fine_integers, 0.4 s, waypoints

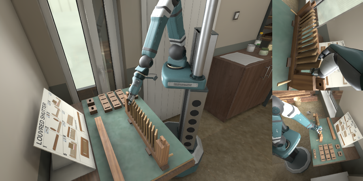R 320 367 160, 36 -5 -93, 16 99 1, 19, tips 15 23 124, 15 69 125, 7 45 63. Base. Camera 146 1014 649, 18 -83 -53, -98 -18 -5
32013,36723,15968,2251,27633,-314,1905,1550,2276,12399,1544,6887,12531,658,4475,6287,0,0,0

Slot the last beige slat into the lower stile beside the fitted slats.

31940,36648,15674,2266,27564,-193,376,1644,3266,12198,1619,5998,12350,660,4481,6284,7,2,5
